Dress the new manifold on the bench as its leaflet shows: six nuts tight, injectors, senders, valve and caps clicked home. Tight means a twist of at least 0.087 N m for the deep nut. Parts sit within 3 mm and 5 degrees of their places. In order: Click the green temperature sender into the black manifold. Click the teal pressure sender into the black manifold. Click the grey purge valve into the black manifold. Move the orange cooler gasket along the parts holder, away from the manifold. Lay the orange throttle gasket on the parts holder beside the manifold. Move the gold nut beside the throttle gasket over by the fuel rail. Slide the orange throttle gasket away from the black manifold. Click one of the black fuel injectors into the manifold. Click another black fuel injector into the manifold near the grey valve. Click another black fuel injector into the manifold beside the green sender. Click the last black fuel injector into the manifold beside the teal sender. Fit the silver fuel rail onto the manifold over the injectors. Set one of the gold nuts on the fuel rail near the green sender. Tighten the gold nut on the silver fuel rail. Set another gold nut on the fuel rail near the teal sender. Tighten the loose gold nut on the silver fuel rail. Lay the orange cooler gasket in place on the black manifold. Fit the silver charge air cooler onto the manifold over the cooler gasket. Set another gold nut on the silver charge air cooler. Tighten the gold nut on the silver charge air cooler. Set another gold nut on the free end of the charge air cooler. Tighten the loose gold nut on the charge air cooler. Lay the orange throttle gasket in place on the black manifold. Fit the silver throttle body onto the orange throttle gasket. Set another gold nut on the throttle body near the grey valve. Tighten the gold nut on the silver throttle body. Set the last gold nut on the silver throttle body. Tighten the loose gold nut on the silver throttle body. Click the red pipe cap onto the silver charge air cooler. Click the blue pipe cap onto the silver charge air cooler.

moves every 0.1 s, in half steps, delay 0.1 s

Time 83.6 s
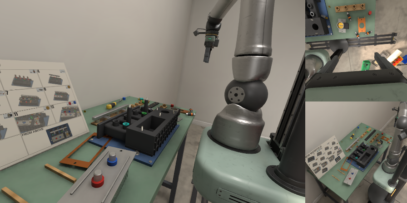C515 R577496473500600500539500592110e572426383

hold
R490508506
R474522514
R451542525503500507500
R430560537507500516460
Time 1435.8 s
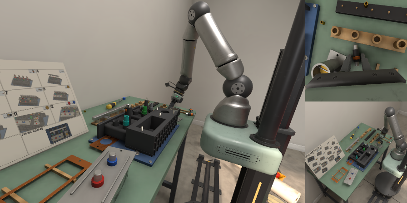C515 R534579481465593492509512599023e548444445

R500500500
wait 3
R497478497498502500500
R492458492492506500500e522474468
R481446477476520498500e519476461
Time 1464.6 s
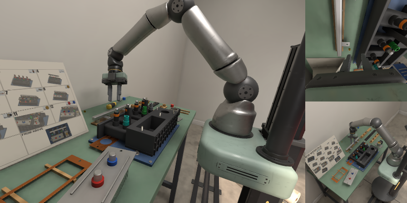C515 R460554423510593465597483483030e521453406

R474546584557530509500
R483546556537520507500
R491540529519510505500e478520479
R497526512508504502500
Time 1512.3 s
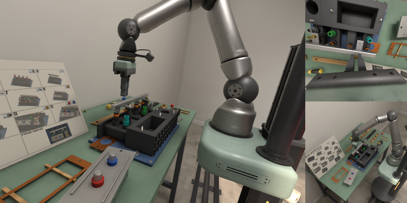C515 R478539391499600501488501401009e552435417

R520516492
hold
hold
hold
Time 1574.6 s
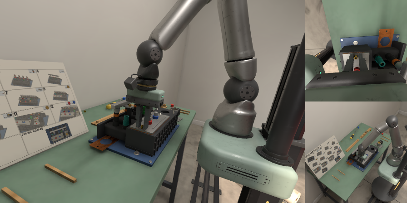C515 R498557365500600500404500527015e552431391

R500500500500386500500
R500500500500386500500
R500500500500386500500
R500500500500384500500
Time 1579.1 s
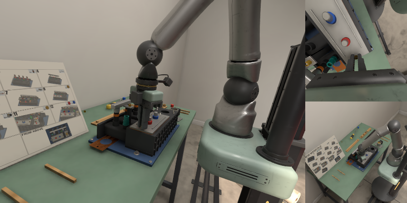C515 R498557365501600500561500420009e557431376

R500502500500506500500
R500500502500464500500
R500500500500428500500
R500500500500404500500
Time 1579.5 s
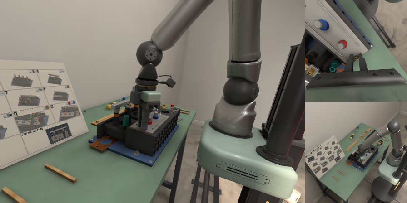C515 R498558365501600500555500416015e556431376

R500500500500394500500
R500500500500390500500
R500500500500388500500
R500500500498388500500
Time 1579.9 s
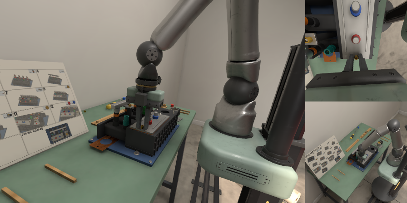C515 R498558365500600501598500479015e556431379

R500500500498390500500
R500500500500390500500
R500500500500388500500
R500500500500388500500
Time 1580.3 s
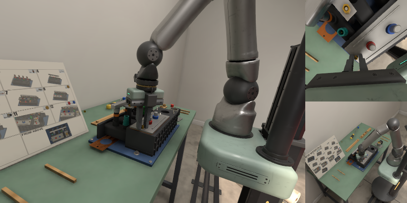C515 R498558365500600500581500559015e555431382

R500500500500390500500
R500500500500390500500
R500500500500390498500
R500500500500388498500
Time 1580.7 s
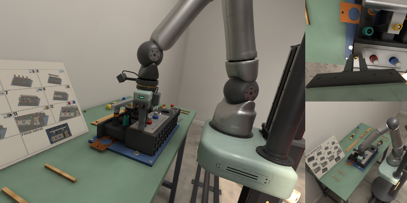C515 R498558365500600500510500599015e554431385

R500500500500390500500
R500500500500390500500
R500500500500388500500
R500500500498388500500
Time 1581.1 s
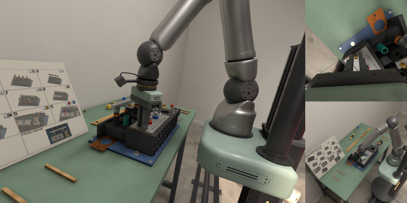C515 R498557365500600501433500574015e553431389

R500500500500390498500
R500500500500390500500
R500500500500390500500
R500500500500388500500
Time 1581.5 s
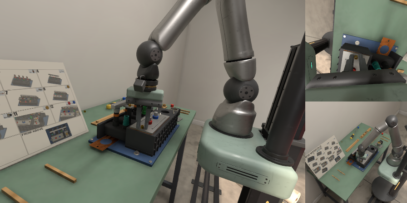C515 R498557365500600500400500499015e551431393

R498500500500392500500
R500500500500408500500
R502500500500428500485
R500500500500458500500
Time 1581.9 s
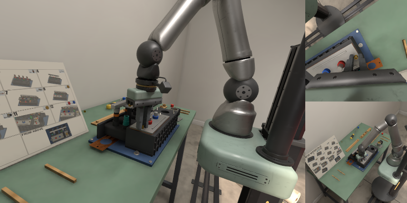C515 R498557365500600501430500428015e550432397

hold
hold
hold
hold
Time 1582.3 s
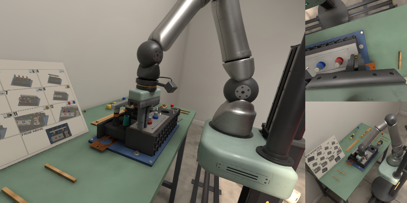C515 R498557365500600500445500417009e550432399

R500500500500538500500
R500500500500576500500
R500500500500596500500
R500500500500606500500
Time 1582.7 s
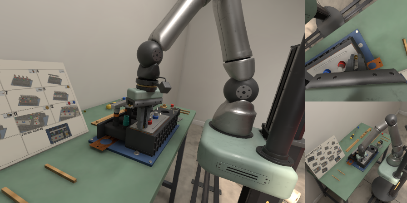C515 R498557365500600500418500442009e550432397

R500500500500610500500
R500500500500612500500
R500502500500612500500
R500502500500610500500
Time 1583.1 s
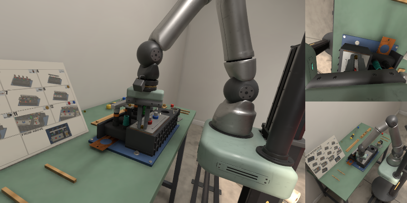C515 R498557365500600500402500522009e552431392

R500502500500610500500
R500502500500612500500
R500502500500612500500
R500502500502610500500
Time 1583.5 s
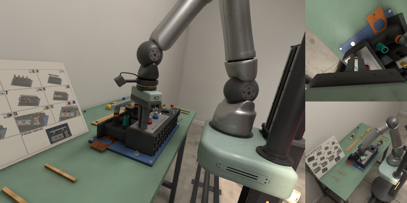C515 R498558365500600500452500588009e553431388

R500502502502610500500
R500502502500610500500
R500502502500612500500
R500502502502612500500
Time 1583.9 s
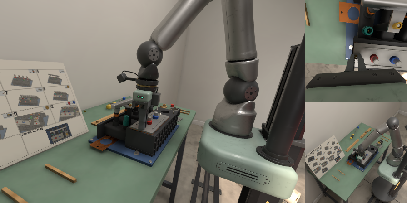C515 R498558365500600500533500594009e554431385

R500502502502610500500
R500502502500610500500
R500502502500612500500
R500502502502612500500
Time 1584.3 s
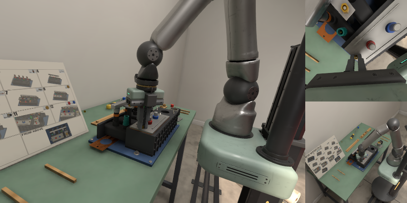C515 R498558365500600500592500538009e555431382

R500502502502610500500
R500502502502610500500
R500502502500612500500
R500502502500608500500
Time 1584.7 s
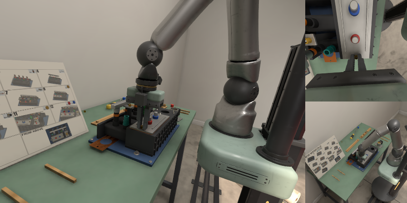C515 R498558365500600500590500456009e556431378

R500502502500592500500
R500502502502572500510
R500502502502542500506
hold
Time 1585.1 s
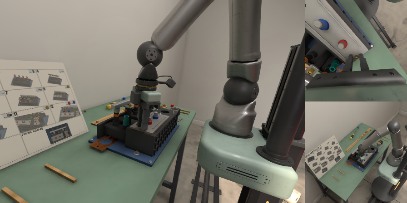C515 R498558365500600500547500412019e557431375

hold
R500500500500492500500
R500500500500462500500
R500498500500428500500
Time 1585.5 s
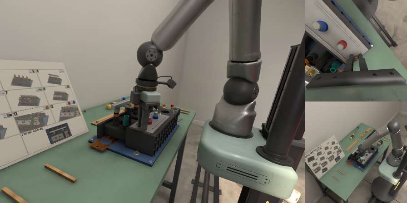C515 R498558365500600501550500413015e557431375

R500500498498404500500
R500500500500394498500
R500500500500390498500
R500500500500388500500
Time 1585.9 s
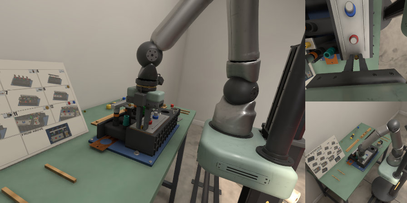C515 R498558365500600501595500469015e556431378

R500500500498390500500
R500500500498390500500
R500500500500390500500
R500500500500388500500
